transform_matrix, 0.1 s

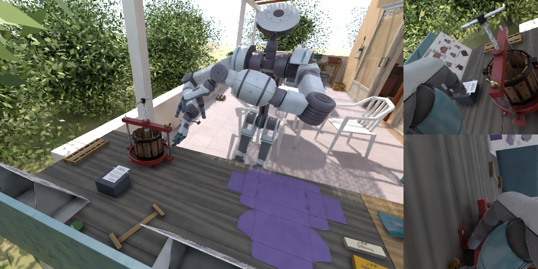R 579 -385 61, 41 -49 -77, 77 64 0, 18, tips 22 32 153, 23 85 155, 9 54 93. L 675 -171 354, 6 -6 -100, -69 72 -8, 85, tips 22 14 152, 21 -129 153, 9 -55 93. Base. Camera 1373 371 743, -72 -48 -49, -57 82 4
right matrix: -0.489 0.770 0.411 0.579 0.593 0.638 -0.492 -0.385 -0.640 0.003 -0.768 0.061; gripper: 0.018; thumb: 0.022 0.032 0.153; index: 0.023 0.085 0.155; middle: 0.009 0.054 0.093
left matrix: -0.720 -0.692 0.058 0.675 -0.694 0.717 -0.059 -0.171 -0.001 -0.083 -0.997 0.354; gripper: 0.085; thumb: 0.022 0.014 0.152; index: 0.021 -0.129 0.153; middle: 0.009 -0.055 0.093
base: 0.000 0.000 0.000

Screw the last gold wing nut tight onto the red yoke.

right matrix: -0.489 0.769 0.412 0.583 0.592 0.639 -0.491 -0.392 -0.641 0.003 -0.768 0.056; middle: 0.009 0.055 0.093
left matrix: -0.720 -0.692 0.058 0.675 -0.694 0.717 -0.060 -0.171 -0.001 -0.083 -0.997 0.354; gripper: 0.086; thumb: 0.021 0.013 0.152
